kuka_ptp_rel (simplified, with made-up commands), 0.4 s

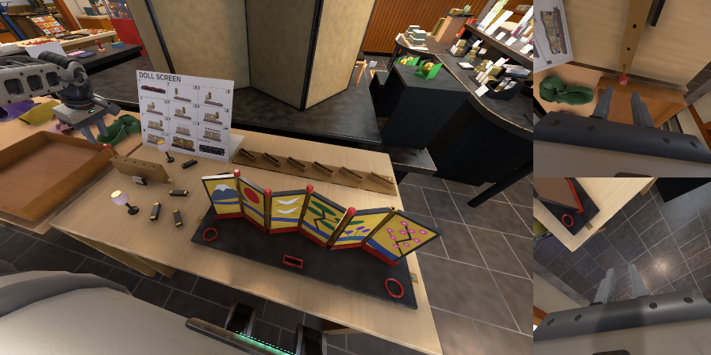R joints 131 78 -121 100 -81 98 -45, 390 -430 262, 0 0 -100, 91 -42 0, 24. L joints 104 69 -120 51 -95 75 -106, 432 681 168, -1 34 -94, -100 0 1, 32. Torso joints 393. Base. Head 16 48. Camera 116 22 505, 64 18 -74, 28 -96 0

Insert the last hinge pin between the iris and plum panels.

R: GRIP(24.9)
L: PTP_REL {A1 -0.96, A2 -0.13, A3 -0.01, A4 -0.28, A5 0.37, A6 -0.84, A7 0.08}
